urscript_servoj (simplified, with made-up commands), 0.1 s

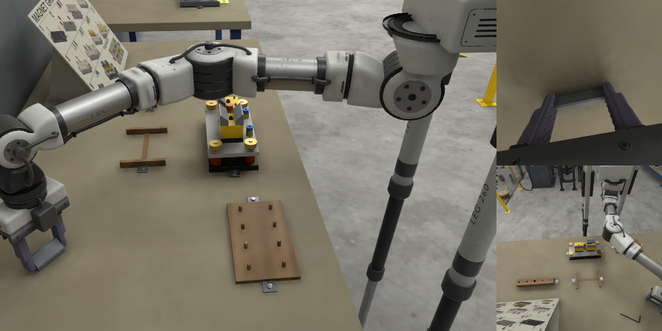R joints 17 91 -93 57 -88 88 -103, 893 132 18, 0 0 -100, -60 -80 0, 56. Torso joints 620. Base. Camera 611 727 608, -9 -81 -58, -99 10 2
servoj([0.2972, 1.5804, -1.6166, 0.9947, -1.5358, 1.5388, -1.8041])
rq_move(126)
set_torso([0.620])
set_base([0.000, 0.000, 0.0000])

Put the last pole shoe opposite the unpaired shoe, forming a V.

servoj([0.3024, 1.5957, -1.6089, 1.0038, -1.5277, 1.5531, -1.8001])
rq_move(149)
set_base([0.000, 0.000, -0.0001])
